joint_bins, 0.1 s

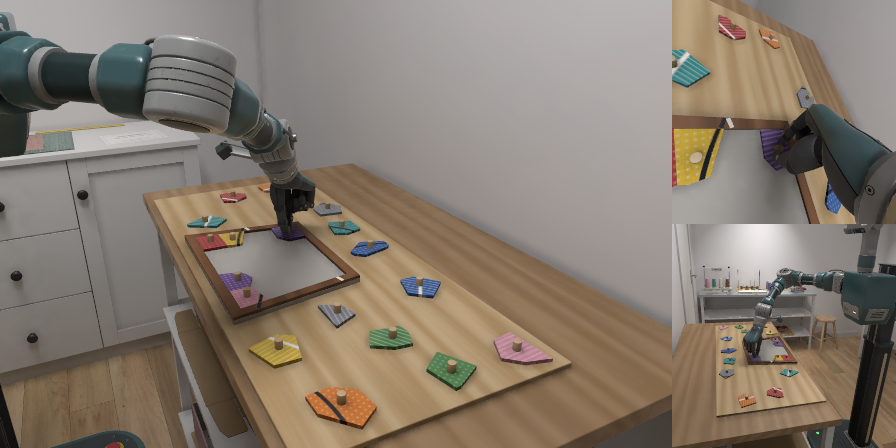R joints 90 48 -115 104 74 -31 15, 533 -92 40, -2 -2 -100, 66 75 -2, 3, tips 16 32 124, 16 55 126, 6 44 69, -10 41 61, -22 39 56. Torso joints 680. Base. Camera 169 -1063 460, 41 83 -38, 90 -44 -1

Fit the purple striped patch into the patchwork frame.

128 128 128 128 128 128 128 11 128 124 129 128 131 128 128 128 128 128 128 128 128 128 128 128 128 128 128
